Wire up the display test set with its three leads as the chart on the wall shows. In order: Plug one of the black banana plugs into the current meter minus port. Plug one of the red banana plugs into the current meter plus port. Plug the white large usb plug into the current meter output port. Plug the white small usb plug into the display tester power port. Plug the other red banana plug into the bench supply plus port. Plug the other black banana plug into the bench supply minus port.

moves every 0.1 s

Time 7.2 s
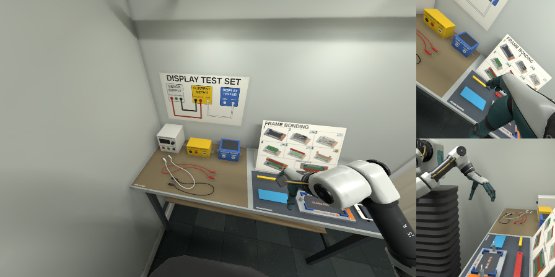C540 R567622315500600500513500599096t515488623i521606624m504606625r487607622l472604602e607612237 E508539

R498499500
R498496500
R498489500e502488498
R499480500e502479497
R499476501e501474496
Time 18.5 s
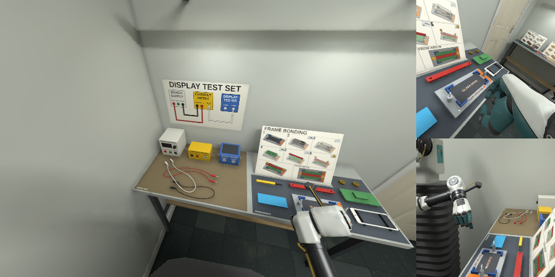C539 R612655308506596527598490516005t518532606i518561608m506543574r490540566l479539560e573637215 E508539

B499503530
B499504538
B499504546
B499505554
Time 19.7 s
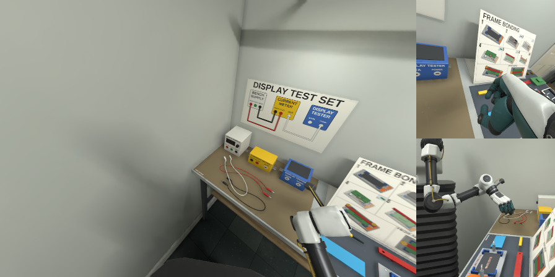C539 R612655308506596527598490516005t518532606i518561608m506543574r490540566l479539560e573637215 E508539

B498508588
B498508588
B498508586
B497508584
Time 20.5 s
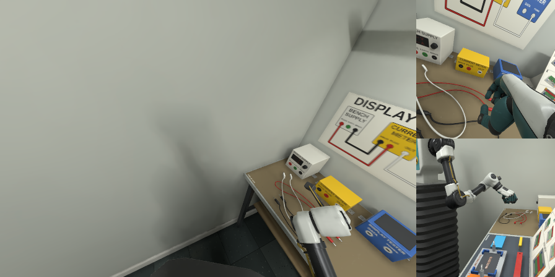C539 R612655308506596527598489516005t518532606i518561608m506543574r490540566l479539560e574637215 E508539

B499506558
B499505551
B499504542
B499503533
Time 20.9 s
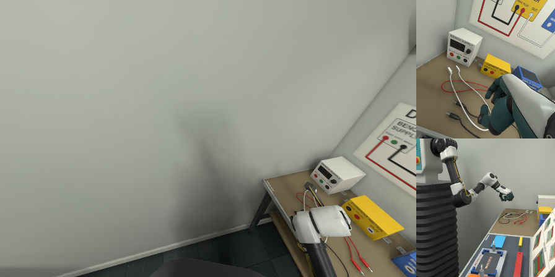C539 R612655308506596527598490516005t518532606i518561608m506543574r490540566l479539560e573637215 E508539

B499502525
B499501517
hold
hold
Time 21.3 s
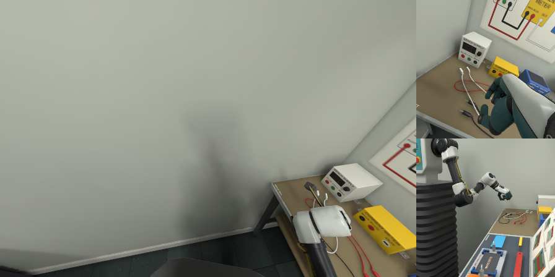C539 R612655308506596527598490516005t518532606i518561608m506543574r490540566l479539560e574637215 E508539

hold
hold
E494501
E474503
E443506
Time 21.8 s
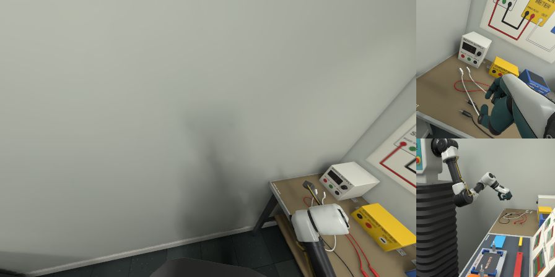C540 R610655311505596527598490519005t518532606i518561608m506543574r490540566l479539560e574637217 E506539

E408510
E378513
E358516
E351516
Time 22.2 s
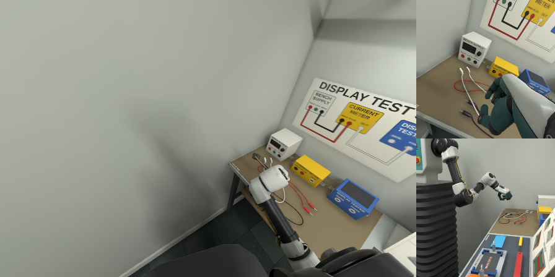C542 R564654350493596527581490558005t518532606i518561608m506543574r490540566l479539560e570636250 E482542

E357516
E377514
E407510
E444506
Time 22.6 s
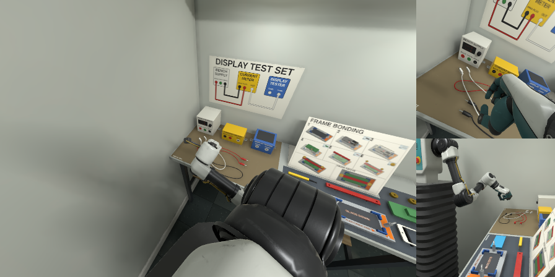C546 R490652366480596519539490592005t518532606i518561608m506543574r490540566l479539560e548634284 E450545

hold
hold
hold
hold
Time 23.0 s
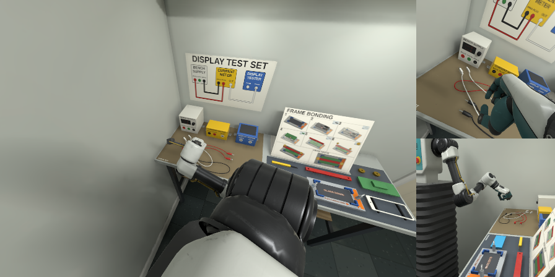C546 R477652365478596517530490595005t518532606i518561608m506543574r490540566l479539560e542634288 E445546

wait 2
R498509499
R496520499
R495532499
R495535499500499500500
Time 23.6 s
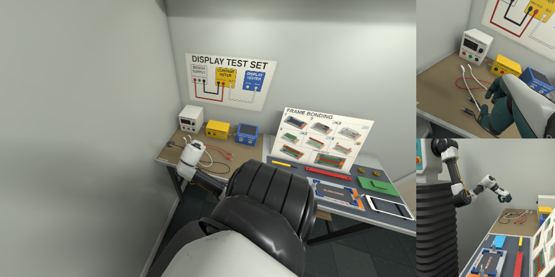C546 R476658365478596517530490595005t518532606i518561608m506543574r490540566l479539560e540635285 E445546

R497534499
R499527499
R499515499
hold
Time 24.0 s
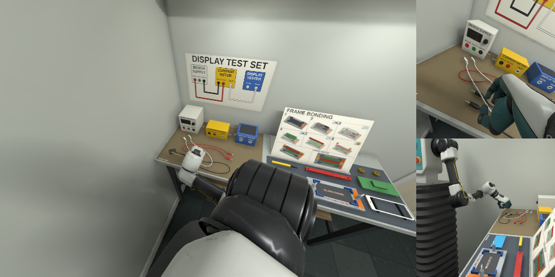C546 R475669365478596517529490595005t518532606i518561608m506543574r490540566l479539560e540636281 E445546

hold
hold
R495508504500501500500
R492518507500503500500
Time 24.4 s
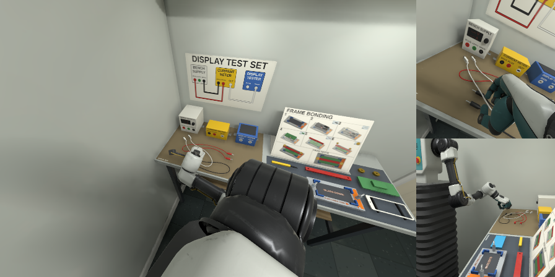C546 R474671366478596517530490595005t518532606i518561608m506543574r490540566l479539560e539636281 E445546

R492524507
R494522504
R498515501
hold
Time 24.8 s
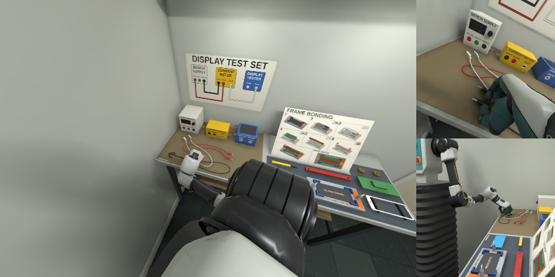C546 R473679367479596517532490594005t518532606i518561608m506543574r490540566l479539560e534638280 E445546

R499500499501500500500
hold
hold
hold
R500499499
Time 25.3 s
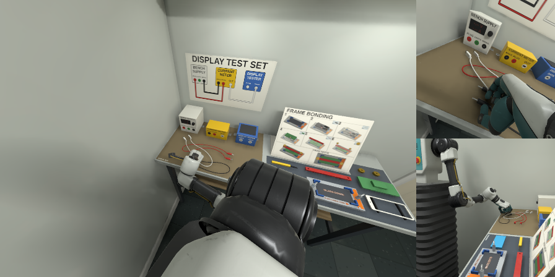C546 R472679367479596518532489594005t518532606i518561608m506543574r490540566l479539560e534638280 E445546

R500501499
R500502499
R499503499
R499503500
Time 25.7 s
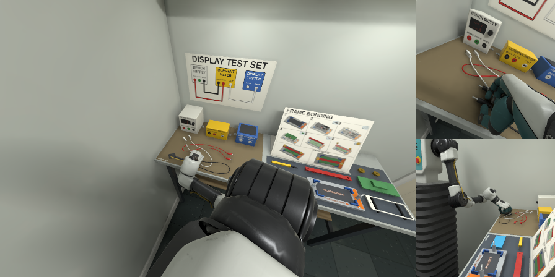C546 R473680367479596518532489594005t518532606i518561608m506543574r490540566l479539560e534638280 E445546

R499503500
R500503500
R500503499
R500503499i500501500
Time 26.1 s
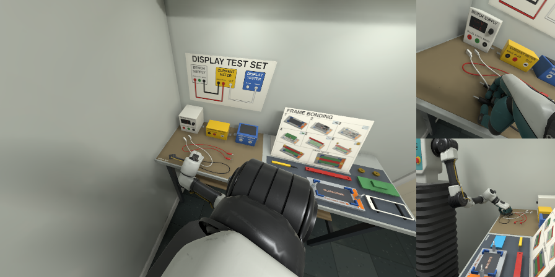C546 R473682367479596518532489594005t518533606i518561608m506543574r490540566l479539560e534638280 E445546

R499504499
R499498499
Rt500499501
hold
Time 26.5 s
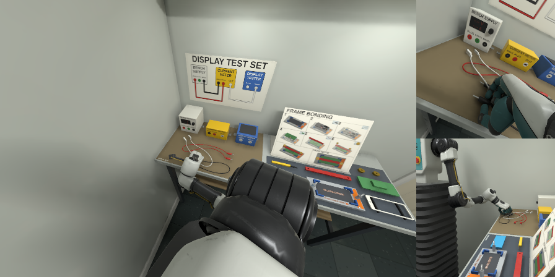C546 R473682367479596518532489594005t518533606i518562608m506543574r490540566l479539560e534638280 E445546

R499499500
hold
hold
Rt500505500i501495500
hold
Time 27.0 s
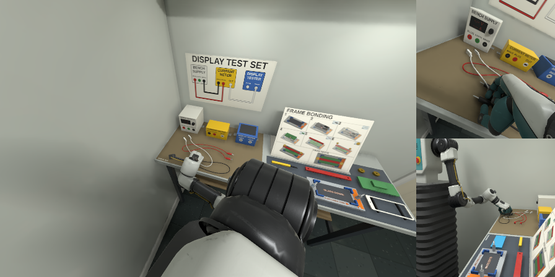C546 R473682367479596518532489594004t518533606i518561608m506543574r490540566l479539560e534638280 E445546

Ri501495500
Rt500498499i500499499
Rt500502498i500495497m500500498r500501498l500500499
R499500500t501507496i501492495m500500497r500500497l501500497
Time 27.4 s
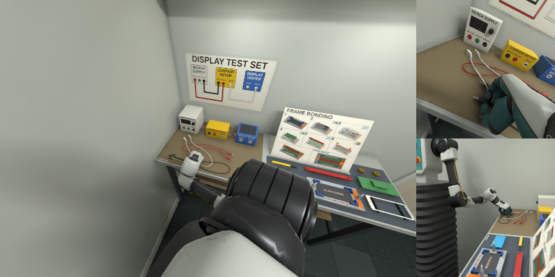C546 R472682367479596518532489594001t518535606i519558608m506543574r490540566l478539560e534638280 E445546

Rt501509496i501491496m500500497r500500497
R499500499m500500497r500500497l501501497
R499500499i502491496m500500497r500500497
Rt501509496m500500497r500500497l500500498
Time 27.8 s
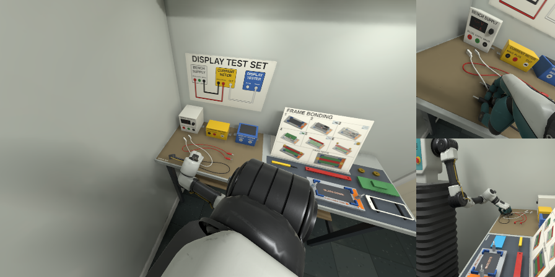C546 R472682367479596518532489594000t518536606i518557608m506544569r490540562l479540556e534638280 E445546

Ri502491495m500500497r500500497l500500498
hold
Rm500500497r500501497l500501498
hold
hold
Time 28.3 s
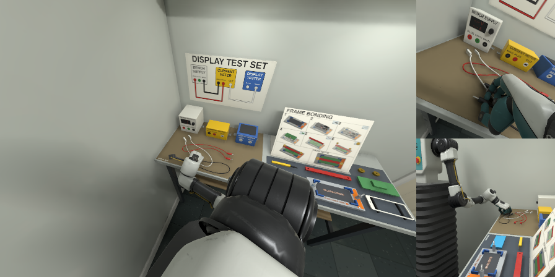C546 R472682367479596518532489594000t518536606i519557608m506544565r490541558l479541553e534638280 E445546

R501492503499504501500t501511495i502489494m500501498r499501499l500501498
R504486507498509503500t501514492i502486491
R507482513497517506500t501515491r500501499
R509485516496524509500t502516490i498486491r500502499
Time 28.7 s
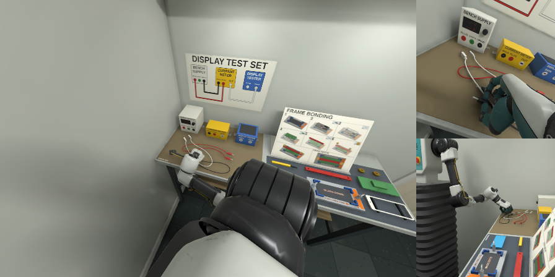C546 R474678370477596518542493591000t517536606i521556608m506545563r490542557l478542551e534637283 E445546

R511487519495529510500i501485491
R512489520495531511500
R514490520495532511500t503515491
R514492521495532511500
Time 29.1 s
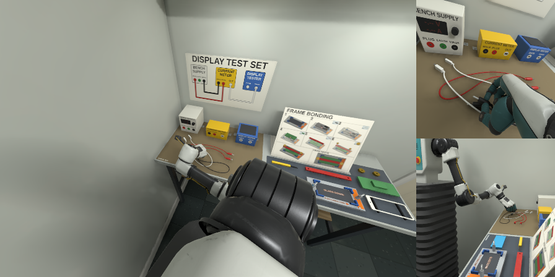C546 R478674377471593522573506568000t517536606i519556608m506545563r490543556l478542551e531635292 E445546

R514493522494531510500
R513494522494531511500
R514495522494531511500
R514496522495532511500
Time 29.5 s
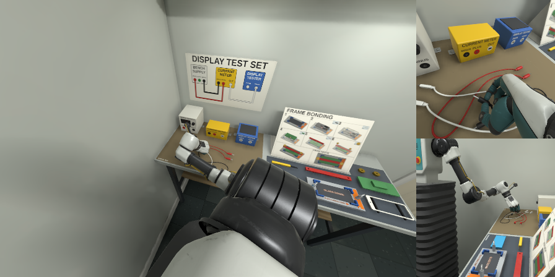C546 R483673386468591528592522533000t517536606i519556608m506545563r490543556l478542551e528631303 E445546

R514497523495531511500
R514498523495531511500
R514500523494530510500
R513502523495528509500
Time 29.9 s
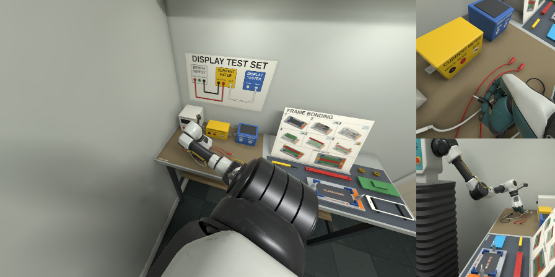C547 R489673395468588535593536493000t517536606i519556608m506545563r490543556l478542551e526625313 E445546

R511504521496521507500
R509505518498513505500
R506503510
hold
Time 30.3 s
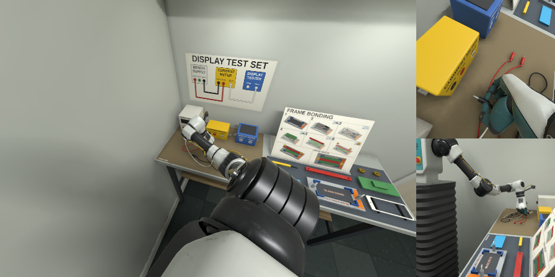C547 R492675402469587538587542473000t517536606i519556608m506545563r490543556l478542551e522620319 E445546

Rt501515491i503485489
hold
hold
hold
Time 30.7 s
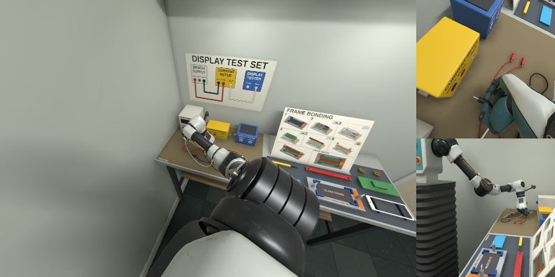C547 R493675402469587538587542473000t517536606i519556608m506545563r490543556l478542551e522620319 E445546

hold
hold
hold
R503497507
R506497516
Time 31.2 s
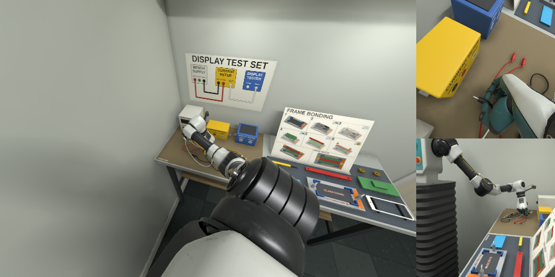C547 R493675404469587538587542473000t517536606i519556608m506545563r490543556l478542551e522620320 E445546

R508496522
R507497520
R506497516
R504497512
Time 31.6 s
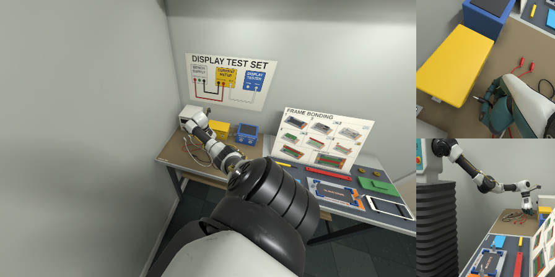C547 R496675411469587537587542473000t517536606i519556608m506545563r490543556l478542551e518616324 E445546

R503497507
R502497505
R502497503
R501497503
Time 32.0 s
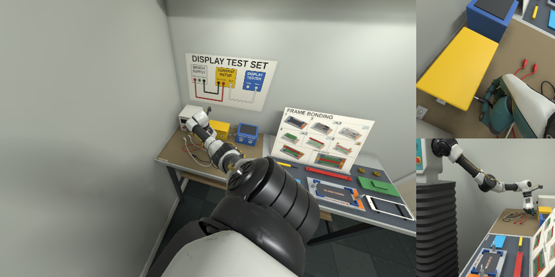C547 R496674414469587538587542473000t517536606i519556608m506545563r490543556l478542551e515614326 E445546

R501498501
hold
hold
R501497502
R502497504
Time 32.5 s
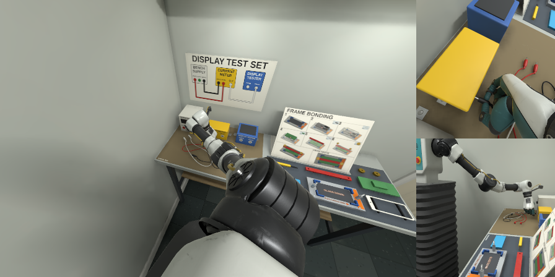C547 R496675414469587538587542473000t517536606i519556608m506545563r490543556l478542551e515614326 E445546

R502497506
R502497508
R501497508
R501496509
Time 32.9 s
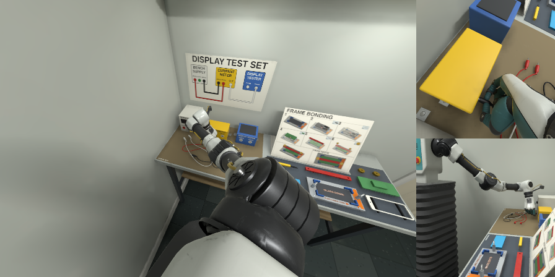C546 R497675416469588537587542473000t515537605i519557608m506545563r490543556l478542551e512612328 E445546

R501495510t503514493i503484489
R501495511
R501496510501500500500
R501496509t506514492i503485490
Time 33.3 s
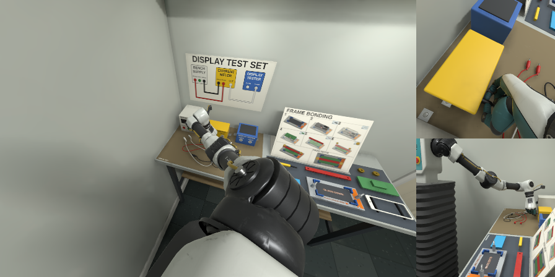C546 R497674419469587538587542473000t513537605i518557608m506545563r490543556l478542551e510609330 E445546

R500497507
hold
hold
hold
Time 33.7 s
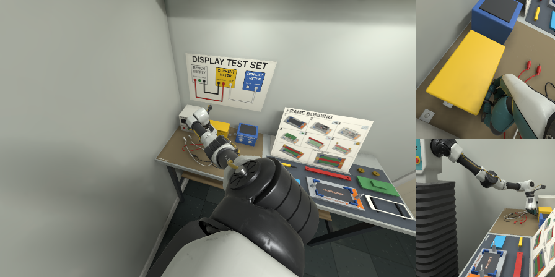C546 R497674419470588537586542472000t514537605i519557608m506545563r490543556l478542551e509609331 E445546

R500496503
R500496500
R499496497
R499496495
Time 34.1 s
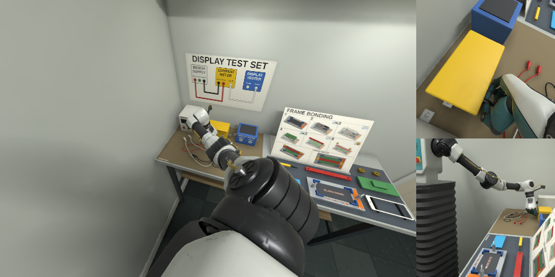C546 R497674418470587538587542473000t515537605i519557608m506545563r490543556l478542551e511610329 E445546

R499496495
hold
hold
hold
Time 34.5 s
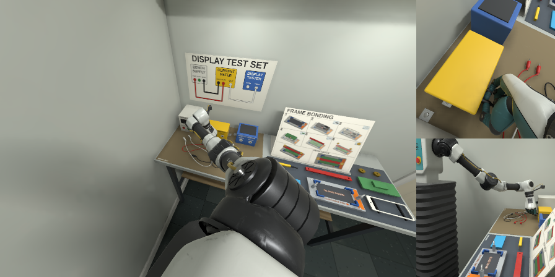C547 R497674416469587538587542473000t516537606i520557608m506545563r490543556l478542551e512611327 E445546

Rt502508496i501492495
R500497498t499500500i500499500
R500497499t500498500i500502500
R501496499t500495500i500504500
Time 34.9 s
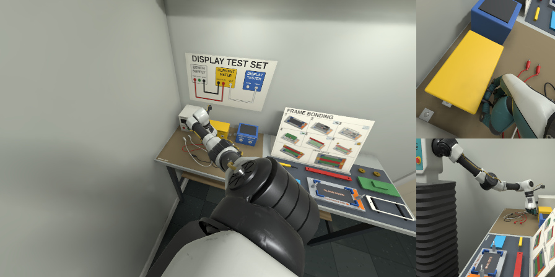C547 R497674417469587538587542473001t516536606i519558609m506545563r490543556l478542551e512611328 E445546

R503490495t500494501i499506499m500499503r500499502l500499501
R505483490t501496501m500500506r500500504l501497503
R505476484m500499507r500499504l501498505
R503472478i499500500m500500506r500497504
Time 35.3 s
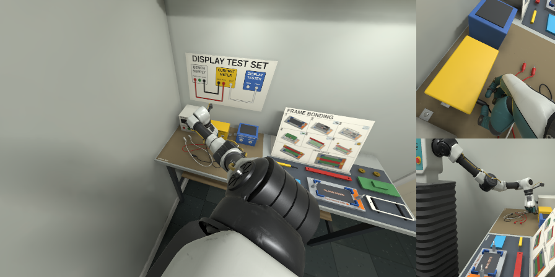C547 R498669414469587538587542473008t517531607i519564608m506544569r490543559l479539554e519613326 E445546

R500473476t501500500m500500505r500497504l500500502
R497477476r500499504l500500502
R496486484m500500502r500501503
Rr500500502l500500502
